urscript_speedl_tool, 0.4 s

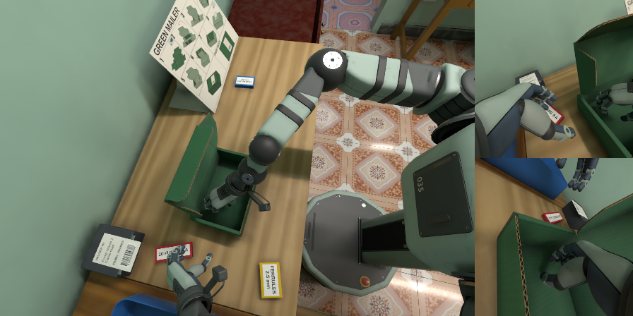R -86 675 137, 0 100 0, -94 0 -35, 33, tips 14 26 104, 17 64 106, 3 78 106, -11 81 102. L -145 573 3, 16 82 55, 97 -4 -23, 57, tips 12 -3 105, 17 -72 105, 4 -72 105, -11 -71 102. Base. Camera 1510, -7 92 40, 100 7 0

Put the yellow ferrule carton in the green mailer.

speedl(in_tool([-0.081, -0.114, -0.154, 0.00, 0.00, 0.61]), a=5) # right
rq_move(34) # right
set_thumb([-0.002, -0.041, 0.003]) # right
set_index([0.000, 0.024, 0.000]) # right
set_middle([0.000, 0.005, -0.001]) # right
set_ring([0.000, 0.000, 0.000]) # right
speedl(in_tool([-0.028, 0.138, 0.017, 0.05, -0.66, -0.20]), a=5) # left
rq_move(0) # left
set_thumb([0.000, 0.021, -0.002]) # left
set_index([0.000, -0.024, 0.000]) # left
set_middle([0.000, -0.028, 0.000]) # left
set_ring([0.000, -0.029, 0.001]) # left
set_base([0.000, 0.000, 0.000])
